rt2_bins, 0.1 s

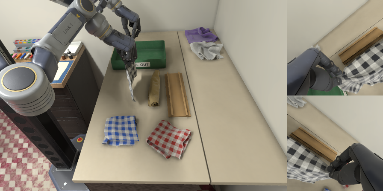R 490 -39 256, 0 5 -100, 100 4 0, 0, tips 14 40 125, 25 48 125, 5 51 126, -10 43 56, -22 42 51. L 491 172 256, 0 -5 -100, -100 5 0, 1, tips 13 -35 126, 23 -50 126, 5 -52 126, -10 -43 56, -22 -42 51. Base. Camera 602 -631 641, -8 71 -70, 100 4 -7

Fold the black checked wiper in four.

0 133 128 126 128 128 128 255 128 128 128 128 128 128 128 128 128 128 128 128 128 128 128 133 128 126 128 128 128 255 128 128 128 128 128 128 128 128 128 128 128 128 128 128 128 128 128 128
